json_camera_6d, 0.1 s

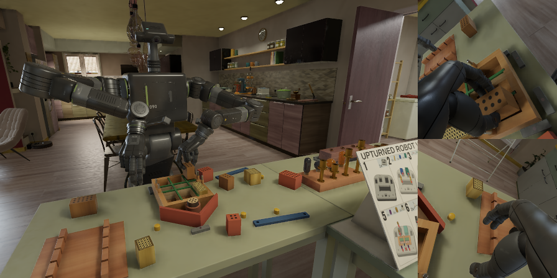R -229 122 749, 1 97 26, 8 26 -96, 66, tips 15 6 125, 24 87 126, 6 87 126, -10 40 66, -21 40 59. L -89 112 960, 0 96 27, 90 -12 42, 29, tips 15 -24 124, 24 -68 126, 6 -69 125, -10 -43 56, -22 -41 51. Base. Camera 462, -1 -97 -26
{"right": {"position": [-0.229, 0.122, 0.749], "rotation": [0.997, -0.025, 0.074, 0.078, 0.255, -0.964], "gripper": 0.066, "thumb": [0.015, 0.006, 0.125], "index": [0.024, 0.087, 0.126], "middle": [0.006, 0.087, 0.126], "ring": [-0.010, 0.040, 0.066], "little": [-0.021, 0.040, 0.059]}, "left": {"position": [-0.089, 0.112, 0.960], "rotation": [-0.434, -0.241, 0.868, 0.901, -0.117, 0.419], "gripper": 0.029, "thumb": [0.015, -0.024, 0.124], "index": [0.024, -0.068, 0.126], "middle": [0.006, -0.069, 0.125], "ring": [-0.010, -0.043, 0.056], "little": [-0.022, -0.041, 0.051]}, "base": [0.000, 0.000, 0.000]}

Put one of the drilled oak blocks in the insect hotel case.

{"right": {"position": [-0.229, 0.122, 0.749], "rotation": [0.997, -0.025, 0.074, 0.078, 0.255, -0.964], "gripper": 0.066, "thumb": [0.015, 0.006, 0.125], "index": [0.024, 0.087, 0.126], "middle": [0.006, 0.087, 0.126], "ring": [-0.010, 0.040, 0.066], "little": [-0.022, 0.040, 0.059]}, "left": {"position": [-0.089, 0.118, 0.962], "rotation": [-0.435, -0.241, 0.868, 0.901, -0.117, 0.419], "gripper": 0.015, "thumb": [0.016, -0.037, 0.121], "index": [0.023, -0.061, 0.123], "middle": [0.006, -0.064, 0.123], "ring": [-0.010, -0.043, 0.056], "little": [-0.021, -0.041, 0.051]}, "base": [0.000, 0.000, 0.000]}
